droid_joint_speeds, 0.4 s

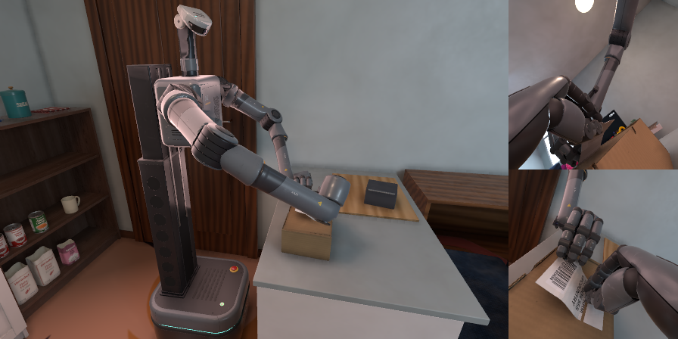R joints 55 62 -84 68 -27 58 83, 548 -186 107, -13 26 -96, 15 96 24, 0, tips 16 41 123, 24 52 125, 6 50 124, -13 51 121. L joints 57 27 -103 74 46 57 14, 484 -149 128, 5 -92 -40, 4 40 -91, 0, tips 17 -39 123, 24 -54 125, 6 -52 124, -13 -49 121. Torso joints 653. Base. Camera 476 -1034 597, -16 91 -37, 99 17 -1

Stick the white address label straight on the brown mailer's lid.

[0.00, 0.00, 0.00, 0.00, 0.00, 0.00, 0.00, 1.00, 0.000, 0.000, 0.000, 0.000, 0.000, 0.000, 0.000, 0.000, 0.000, 0.000, 0.000, 0.000, 0.00, 0.00, 0.00, 0.01, 0.00, 0.00, 0.00, 0.90, -0.001, 0.017, 0.001, 0.003, -0.018, 0.000, 0.000, -0.020, 0.000, -0.003, -0.019, 0.000, 0.000, 0.000, 0.000, 0.000]
